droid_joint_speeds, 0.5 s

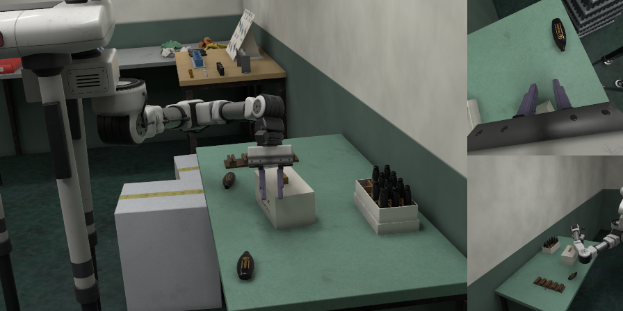R joints -65 77 83 130 78 79 35, 591 -105 116, -8 -49 -87, -99 16 0, 30. Torso joints 644. Base. Camera 365 -1486 708, 9 94 -33, 99 -12 -6

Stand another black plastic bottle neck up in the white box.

[0.00, 0.00, 0.00, -0.01, 0.00, 0.00, 0.01, 0.73, 0.000, -0.122, -0.090, 0.000]
